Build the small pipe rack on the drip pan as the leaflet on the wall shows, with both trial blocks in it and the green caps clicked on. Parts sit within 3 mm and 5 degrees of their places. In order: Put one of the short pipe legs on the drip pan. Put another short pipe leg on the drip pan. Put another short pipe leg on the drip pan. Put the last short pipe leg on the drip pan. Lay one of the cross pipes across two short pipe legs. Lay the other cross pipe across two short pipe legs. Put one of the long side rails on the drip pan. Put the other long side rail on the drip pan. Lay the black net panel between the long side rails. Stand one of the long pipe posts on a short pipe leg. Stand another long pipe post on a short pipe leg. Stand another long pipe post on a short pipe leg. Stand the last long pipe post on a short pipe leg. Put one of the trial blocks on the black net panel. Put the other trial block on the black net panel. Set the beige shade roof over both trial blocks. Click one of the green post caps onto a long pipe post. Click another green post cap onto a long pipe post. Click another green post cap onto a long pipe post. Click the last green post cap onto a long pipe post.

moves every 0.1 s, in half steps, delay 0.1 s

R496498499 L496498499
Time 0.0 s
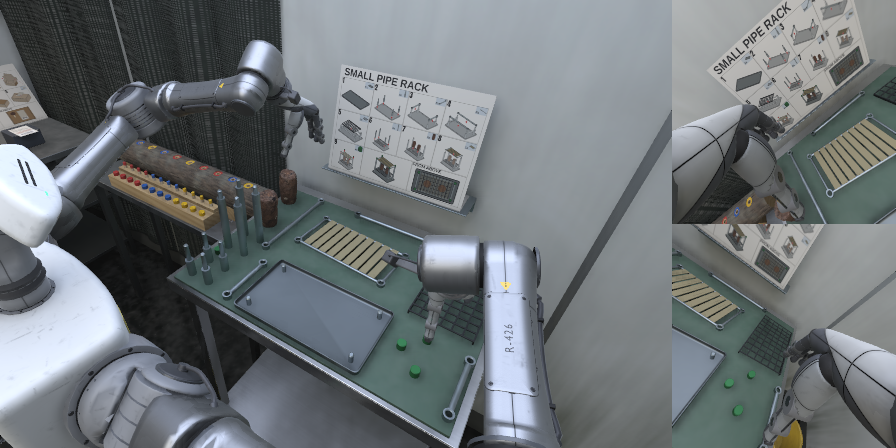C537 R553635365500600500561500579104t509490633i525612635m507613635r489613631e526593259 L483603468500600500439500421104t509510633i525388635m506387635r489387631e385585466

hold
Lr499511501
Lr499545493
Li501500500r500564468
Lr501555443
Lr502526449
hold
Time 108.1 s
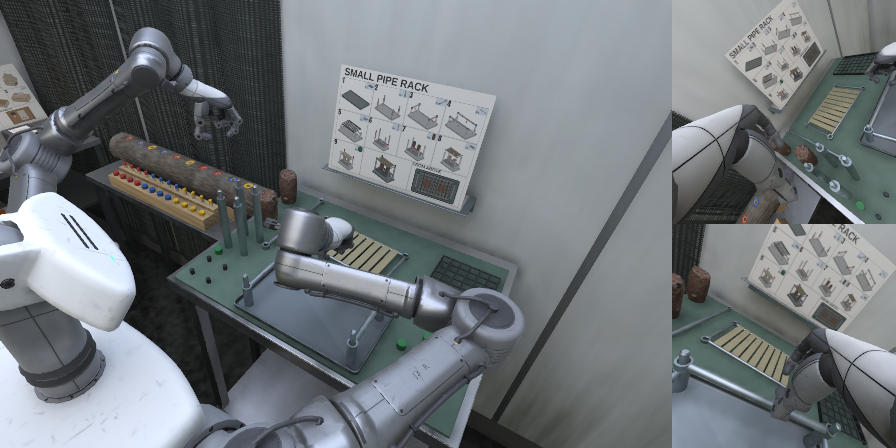C537 R502649419505598521558480579010t517532622i518569624m507547580r489544571e561620343 L430602471500600500413500450021t516475622i517423624m506453580r489456572e341602432

B512547500
B513552500
B513553500
B512548500
B509537500
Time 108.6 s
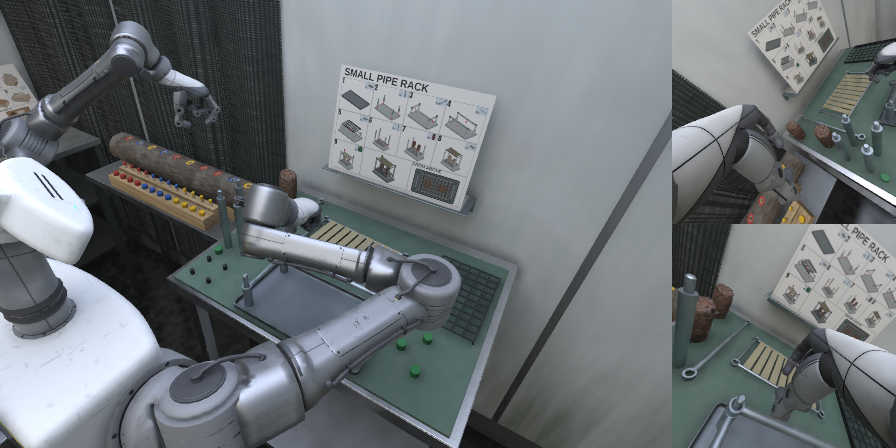C537 R482650440505598520558480579010t517532622i518569624m507547580r489544571e543620361 L410603492500600500413500450021t516475622i517423624m506453580r489456572e323602450

B505523501
hold
hold
hold
hold
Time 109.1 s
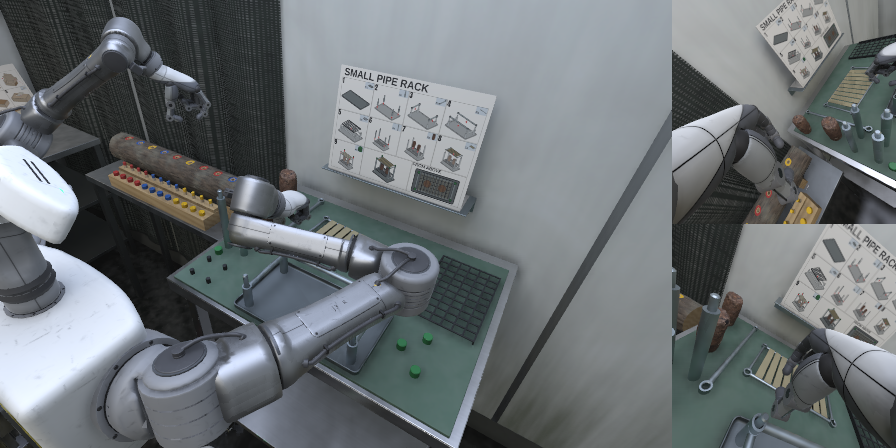C537 R477649445505598521558480579010t517532622i518569624m507547580r489544571e536620369 L404602497500600500413500450021t516475622i517423624m506453580r489456572e315602458

hold
hold
hold
hold
hold
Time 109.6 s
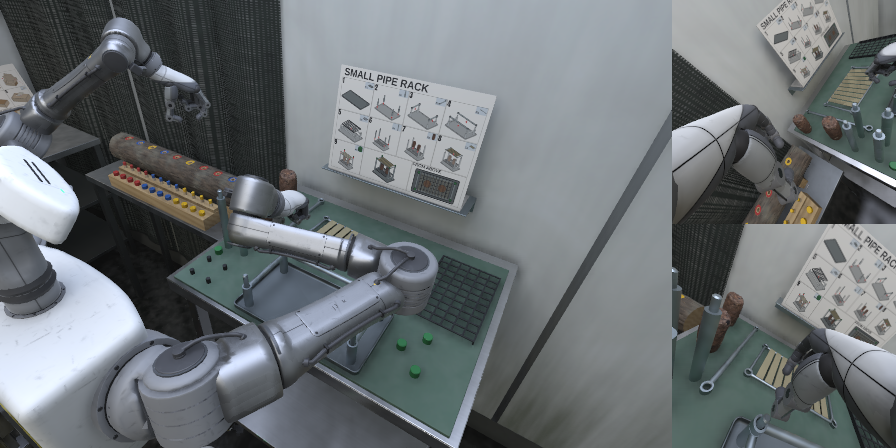C537 R476650445505598521557480579010t517532622i518569624m507547580r489544571e535620369 L404602497500600500413500450021t516475622i517423624m506453580r489456572e315602458

hold
R501500506500492500500t500499500i500501500
R501502515498482500500
R503502523498474502500
R504504530496468501500
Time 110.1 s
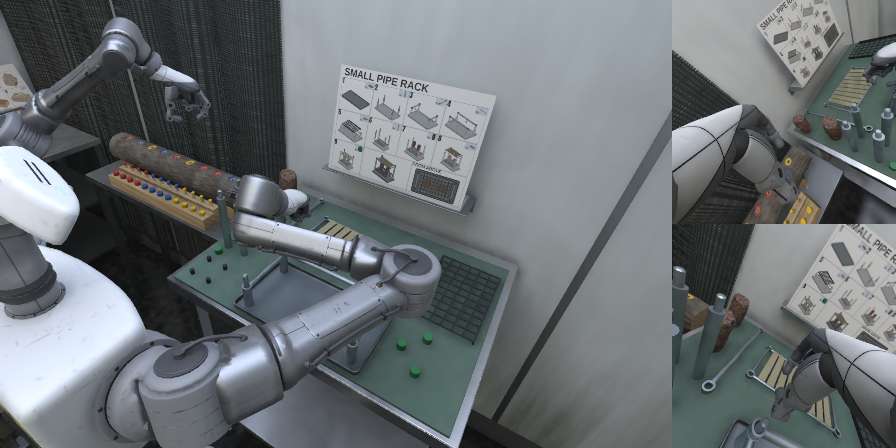C537 R477650447504598520552481583011t517531622i518570624m507547580r489544571e536620368 L404602497500600500413500450021t516475622i517423624m506453580r489456572e315602458

R503506533496464501500
R501506533496464501500
R503504533496464501500
R503504533498464502500
R503506533498464500500e502496498
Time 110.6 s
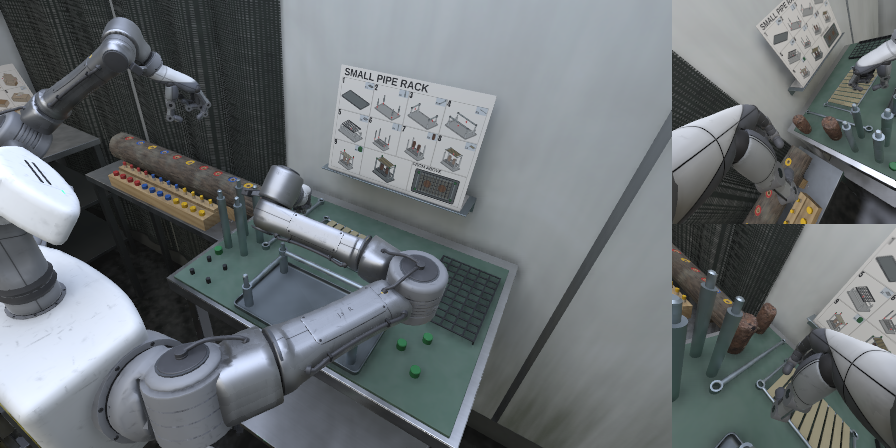C537 R477652457498599515520486597012t516531622i518570624m507547580r489544571e538621365 L404602497500600500413500450021t516475622i517423624m506453580r489456572e315602458

R503506533498464500500
R502504535496464499500
R502504535496462499500
R503504533498462500500
R501504533498464500500
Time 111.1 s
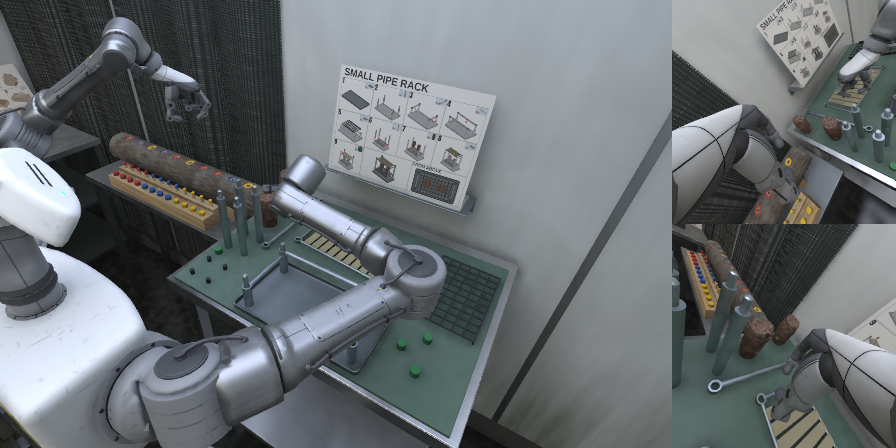C537 R477654467495599509486490598012t516531622i518570624m507547580r489544571e537619366 L404602497500600500413500450021t516475622i517423624m506453580r489456572e315602458

R501504533497464497500
R500504535497464497500
R500504535498464498500
R503506533498466498500
R501504533499464496500
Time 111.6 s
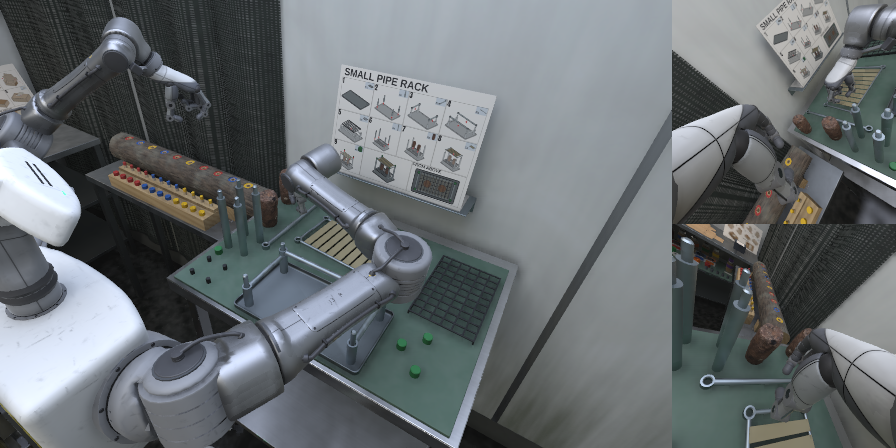C537 R477656477495600504453494588012t516531622i518570624m507547580r489544571e532617373 L404602497500600500413500450021t516475622i517423624m506453580r489456572e315602458

R500502535499464496500
R500504535499464496500e449498552
R499506533499464496500
R499504531499466494500
R499506531499468494500
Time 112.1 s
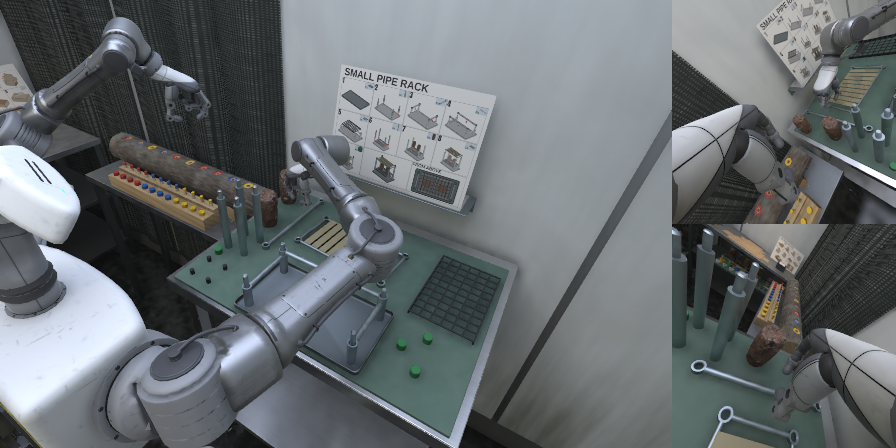C537 R477658487497600500426498568012t516531622i518570624m507547580r489544571e521616385 L404602497500600500413500450021t516475622i517423624m506453580r489456572e315602458

R501514531501472496500
R500526529500480498500
R500542518500490498500
R500554510500496498500
R502546502
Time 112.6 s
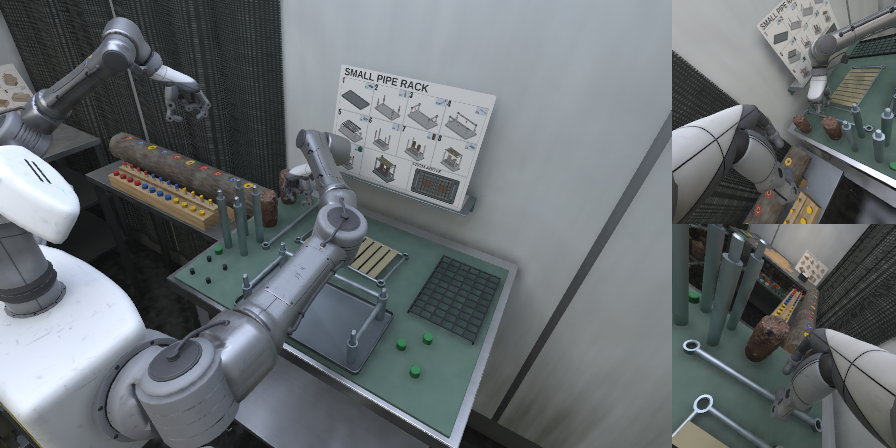C537 R477666495499600500415500553012t516531622i518570624m507547580r489544571e505618397 L404602497500600500413500450021t516475622i517423624m506453580r489456572e315602458

R502526498
R501510496
hold
hold
hold
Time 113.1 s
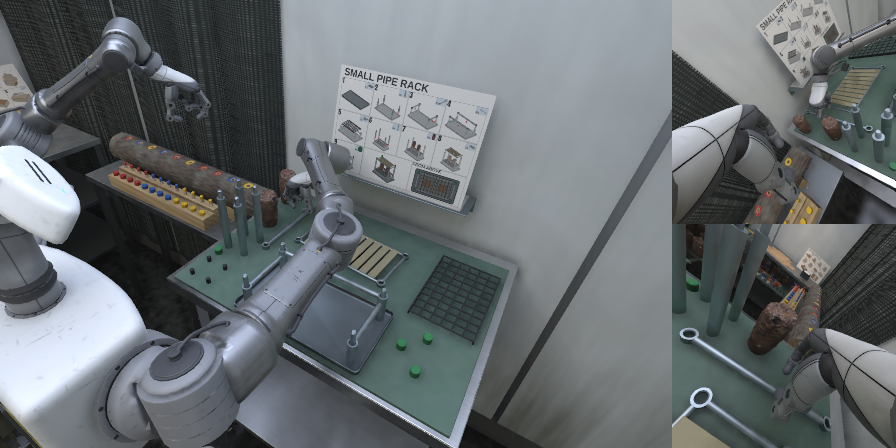C537 R477671496500600500415500552012t516531622i518570624m507547580r489544571e503622398 L404602497500600500413500450021t516475622i517423624m506453580r489456572e315602458

hold
hold
R499498494
hold
hold
R499496496
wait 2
R494516488
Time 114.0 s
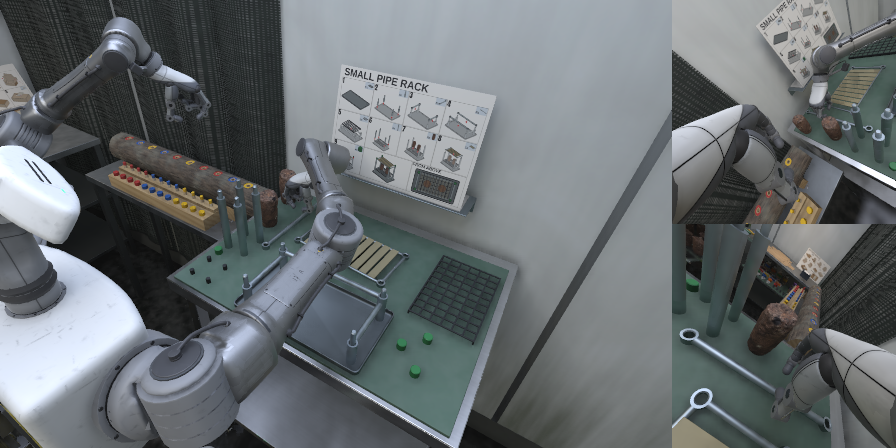C537 R477671495500600500415500552012t516531622i518570624m507547580r489544571e503622397 L404602497500600500413500450021t516475622i517423624m506453580r489456572e315602458

R487534485
R487542485e506522493
R491540488
R496532491
R499524494
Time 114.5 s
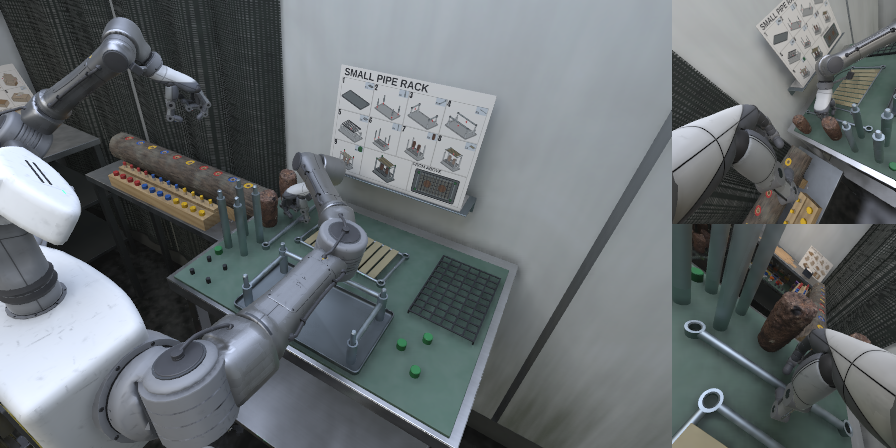C537 R474681493500600500415500552012t516531622i518570624m507547580r489544571e506627396 L404602497500600500413500450021t516475622i517423624m506453580r489456572e315602458

R501512496
R501502496
hold
Rt500501500i500499500
Rt500504500i500496500
R501500496500500498500
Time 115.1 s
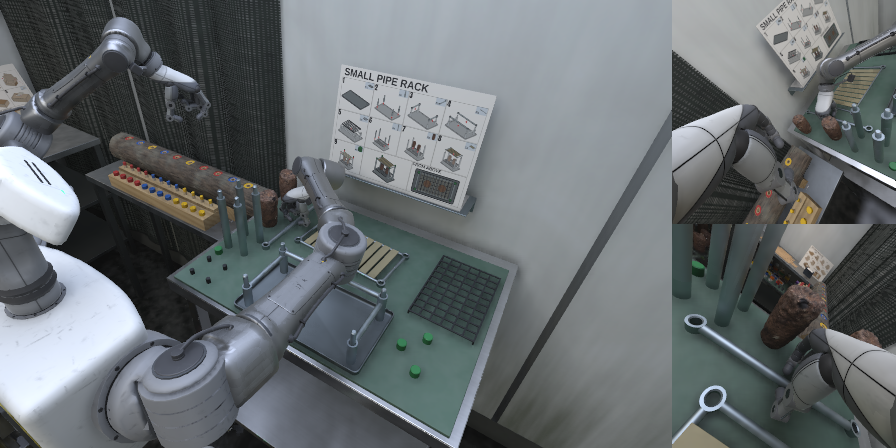C537 R474683493500600500415500552011t517531622i518570623m507547580r489544571e505629395 L404602497500600500413500450021t516475622i517423624m506453580r489456572e315602458

Rt501504500
Rt500501500i500496500
Rt500499500i501496501
Rt500499500
R501502494i501495500
Ri500494500
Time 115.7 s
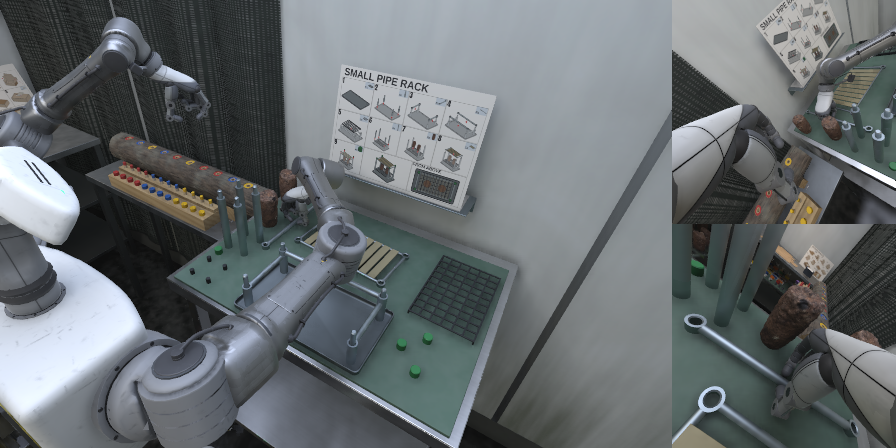C537 R474683493500600500415500552007t517534622i519566624m507547580r489544571e505629396 L404602497500600500413500450021t516475622i517423624m506453580r489456572e315602458

hold
Ri500495500
Ri501494500
hold
Ri501494500
Ri500498499
Rt500505499i501494497m500500499r500500499
Rt501510497i502490494m500500497r500500497
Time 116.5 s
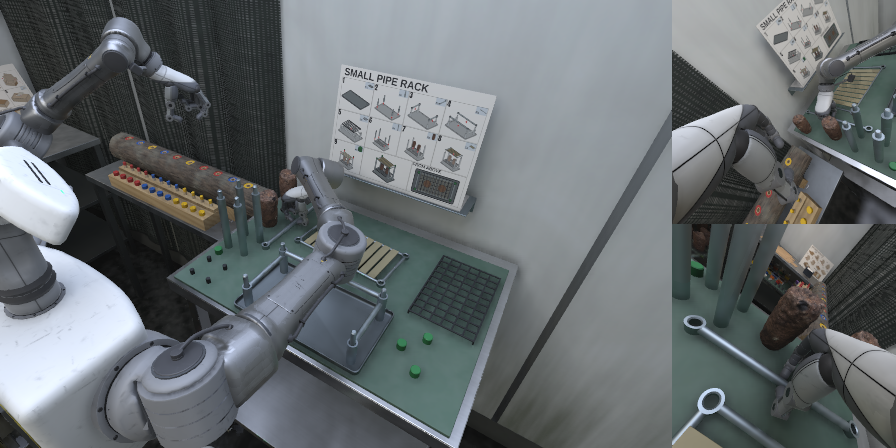C537 R474682493500600500415500552005t517533622i519561625m507547580r489544571e506629395 L404602497500600500413500450021t516475622i517423624m506453580r489456572e315602458

Rt501513496i502487493m500500496
Rt501511496r500500497
Rt500511496m500500497r500500497
Rt500511497m500500497r500500497
Rt500511497m500500497r500500497
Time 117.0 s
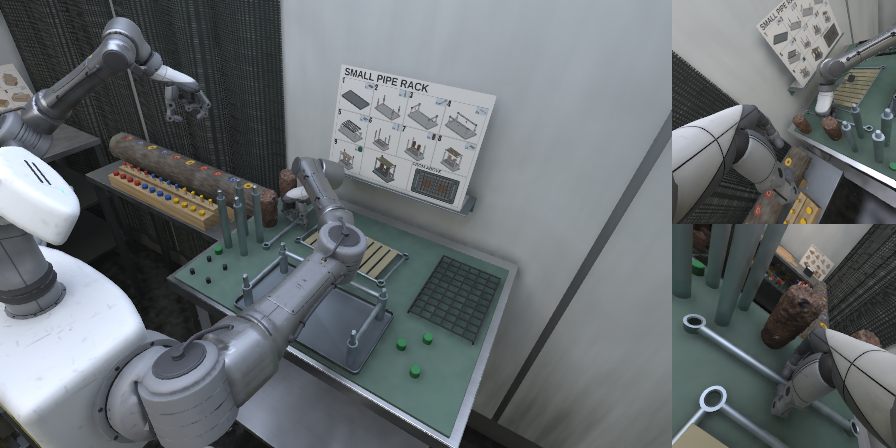C537 R474683493500600500415500552002t517536621i519560623m507547576r489544568e506629395 L404602497500600500413500450021t516475622i517423624m506453580r489456572e315602458

Rt500511497i502488495m500500497r500501497
R501498496t500511497m500500497r500501497
R504482493t500511497m500500497r500501497
R507462487t500511496m500500497r500501497
R512446474t501512496m500501498
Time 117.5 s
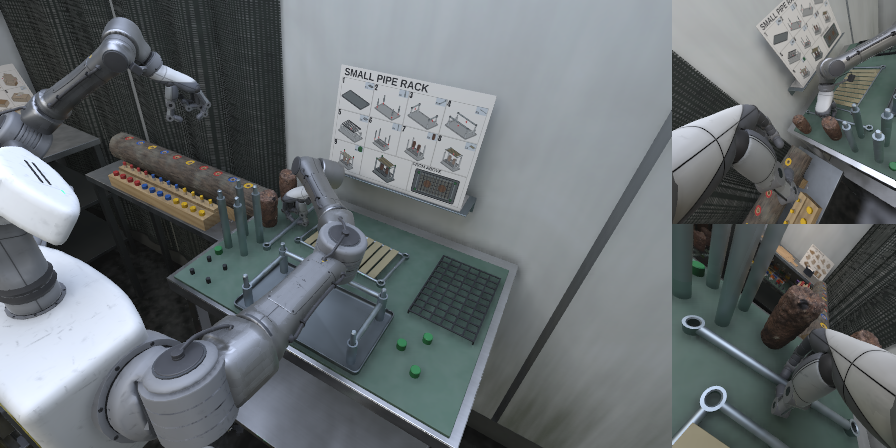C537 R474682493501600500415500552002t517535622i519559624m507547571r489545563e506628395 L404602497500600500413500450021t516475622i517423624m506453580r489456572e315602458

R516440458t501512496m500501498r500501499
R515442444t500512496m500501499r500501499
R508444436t500512496e557472456
R505444435t500512496
R503440443t500512496
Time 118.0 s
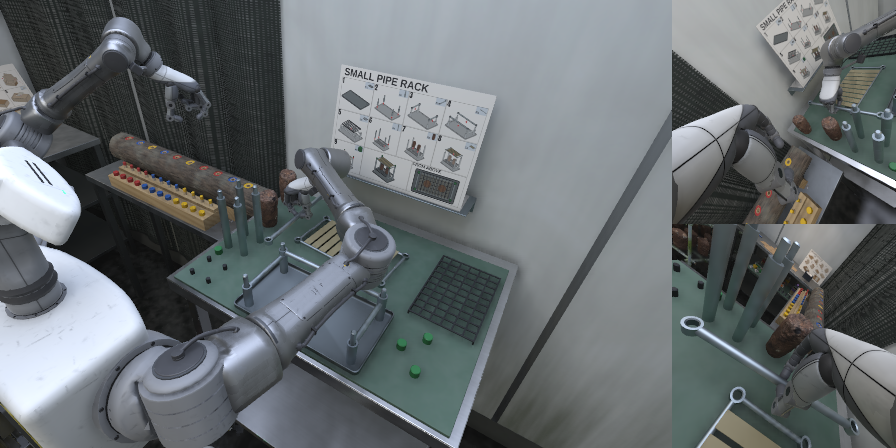C537 R478668482501600501415500553002t517535622i519559624m507548568r489546560e520622386 L404602497500600500413500450021t516475622i517423624m506453580r489456572e315602458

R501430461t500512496
R501428480t500512496
R500442492t500512496
R501464496t500512496
R501482496t500512496
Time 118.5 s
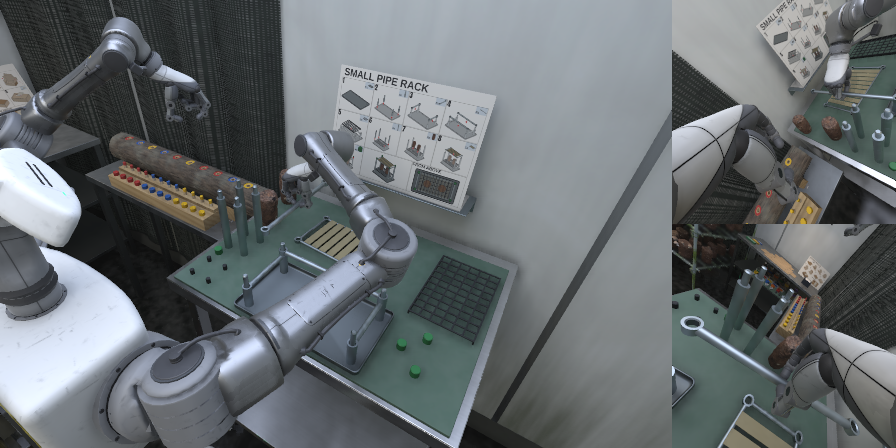C537 R478651474501600501415500552002t517535622i519559624m507548568r489546560e526614380 L404602497500600500413500450021t516475622i517423624m506453580r489456572e315602458

Rt500512496
Rt500512496
Rt500512496
Rt500512496
Rt500512496
R500498498t500512496
R500500500t500512496
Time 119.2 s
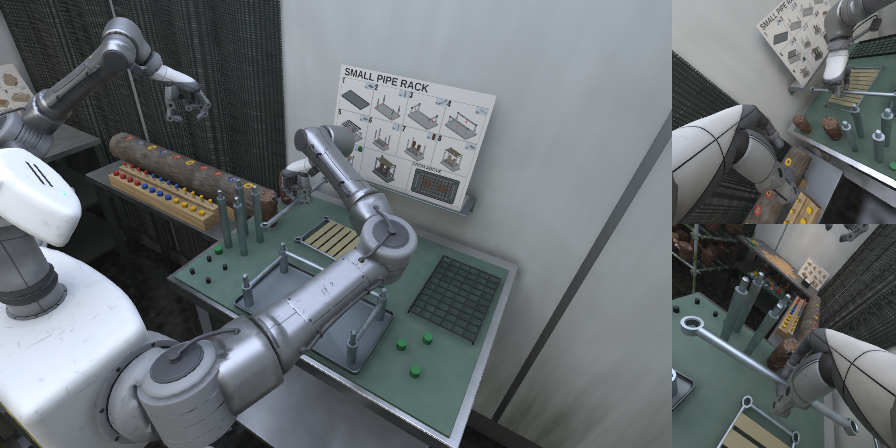C537 R478649474501600500415500552002t517535622i519559624m507548568r489546560e526613380 L404602497500600500413500450021t516475622i517423624m506453580r489456572e315602458

Rt500512496
Rt500512496
Rt500512496
Rt500512496
Rt500512496 B498498500
Rt500512496 B490492500
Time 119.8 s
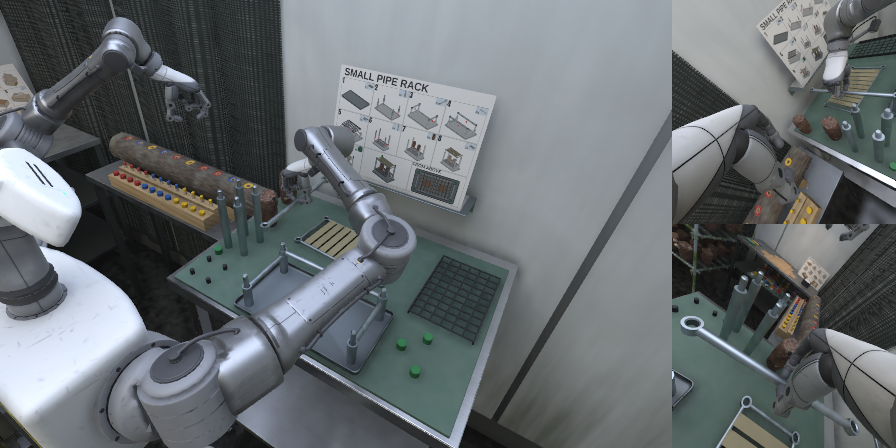C537 R478650474501600500415500552002t517535622i519559624m507548568r489546560e525613381 L404602497500600500413500450021t516475622i517423624m506453580r489456572e315602458

Rt500512496 B480483500
Rt500512496 B470475500
Rt500512496 B462468500
Rt500512496 B456464500
Rt500512496 B453461500
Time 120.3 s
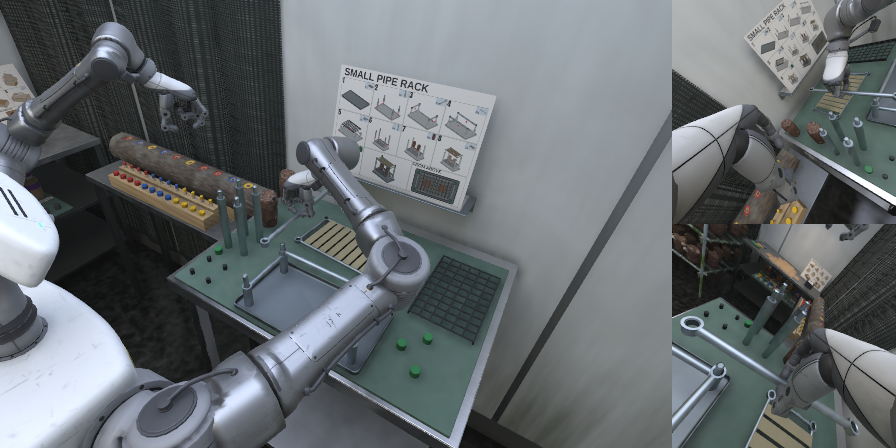C537 R481649455501600500415500552002t517535622i519559624m507548568r489546560e529613364 L407602477500600500413500450021t516475622i517423624m506453580r489456572e317602442

Rt500512496 B452461500
Rt500512496 B454462500
Rt500512496 B459466500
Rt500512496 B466471500
Rt500512496 B475479500
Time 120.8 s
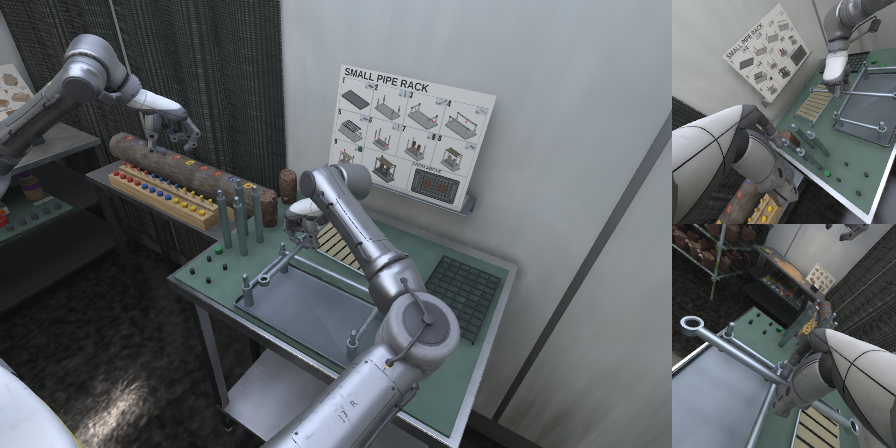C537 R485649424500600500415500552002t517535622i519559624m507548568r489546560e532613333 L411602446500600500413500450021t516475622i517423624m506453580r489456572e322602410

Rt500512496 B485487500
Rt500512496
Rt500512496
Rt500512496
Rt500512496
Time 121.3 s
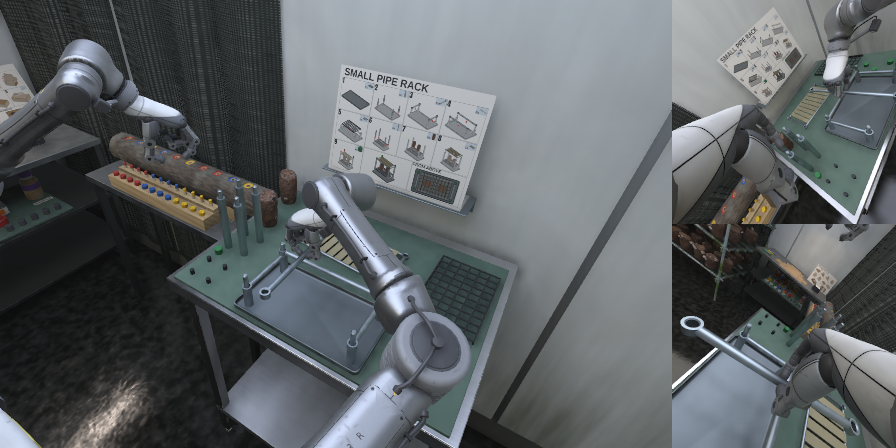C537 R486650418500600500415500552002t517535622i519559624m507548568r489546560e534613324 L413603441500600500413500450021t516475622i517423624m506453580r489456572e324603401

Rt500512496
Rt500512496i502489494
Rt500512496
Rt500512496
Rt500512496
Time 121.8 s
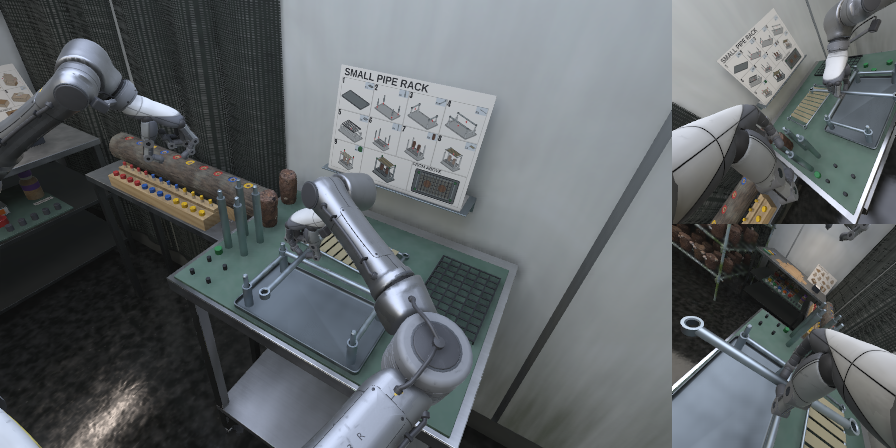C537 R486650417500600500415500552002t517535622i519559624m507548568r489546560e534613324 L412602440500600500413500450021t516475622i517423624m506453580r489456572e323602401

Rt500512496
R499496494500502500500t500512496
R500496490500510500500t500512496
R502498484500520500500t500512496
R501498480500528500500t500512496
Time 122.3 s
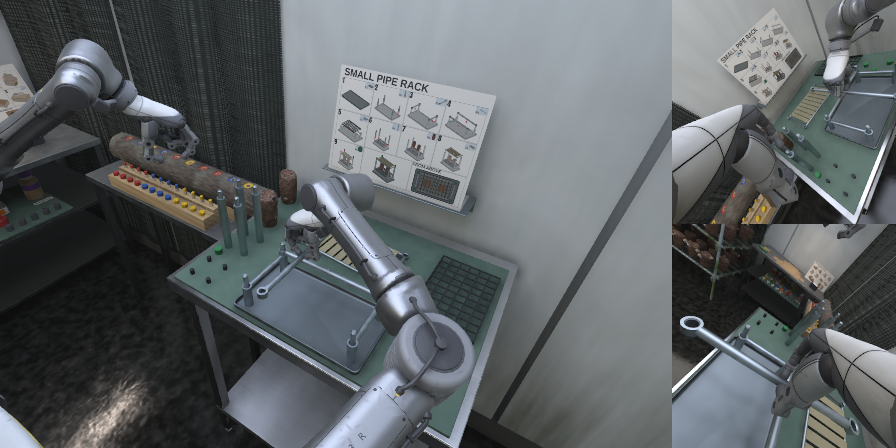C537 R486650417501600500418501557002t517535622i519559624m507548568r489546560e535613323 L412602440500600500413500450021t516475622i517423624m506453580r489456572e323602401

R499496475502534500500t500512496
R500496473502536500500t500512496
R500496473500536500500t500512496
R499496475500538502500t500512496
R498496475500538502500t500512496
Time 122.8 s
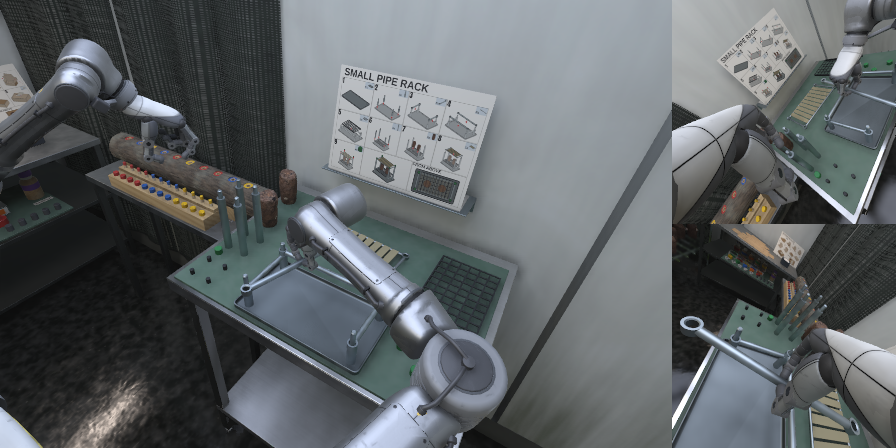C537 R486649411501600500440500580002t517535622i519559624m507548568r489546560e542610315 L412602440500600500413500450021t516475622i517423624m506453580r489456572e323602401

R500498473500536500500t500512496
R500496473500536500500t500512496e510488484
R499498475500538500500t500512496e507488487
R498496475500538500500t500512496
R499496475500538500500t500512496
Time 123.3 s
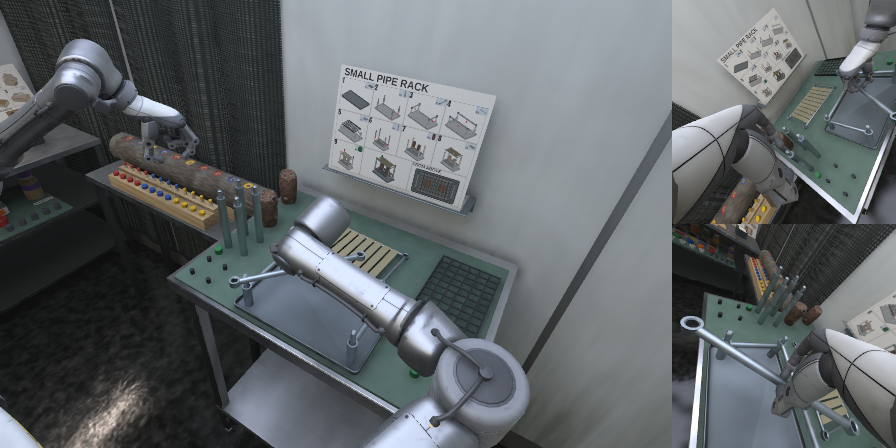C537 R486649405500600500468500595002t517535622i519559624m507548568r489546560e545607309 L412602440500600500413500450021t516475622i517423624m506453580r489456572e323602401

R499496475500536500500t500512496
R500498473500536500500t500512495
R500498473500538500500t500512495
R498496475500538500500t500512496
R498496475500536500500t500512496
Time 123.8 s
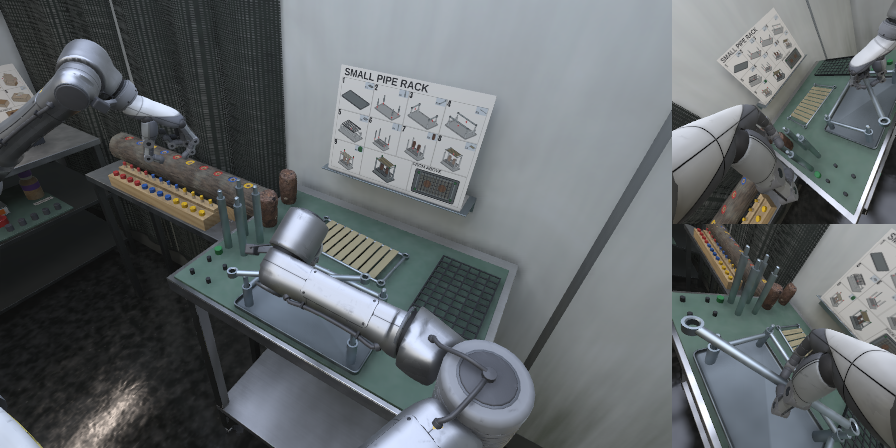C537 R486649399500600500503500600002t517535622i519559624m507548568r489546560e546606308 L412602440500600500413500450021t516475622i517423624m506453580r489456572e323602401

R499498475498536500500t500512496
R499498475498536500500t500512496
R499496475500536500500t500512496
R499496475500534500500t500512496
R498498475498528500500t500512496e489486512
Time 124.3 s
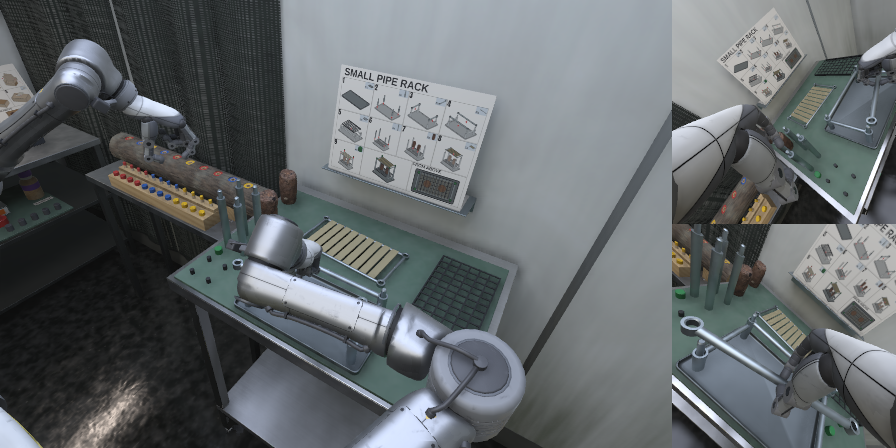C537 R485648393500600501540499592002t517535622i519559624m507548568r489546560e544605310 L412602440500600500413500450021t516475622i517423624m506453580r489456572e323602401

R499502477498522500500t500512496
R500508484t500512496
R501512488t500512496
R502508492500500500500t500512496
Rt500512496
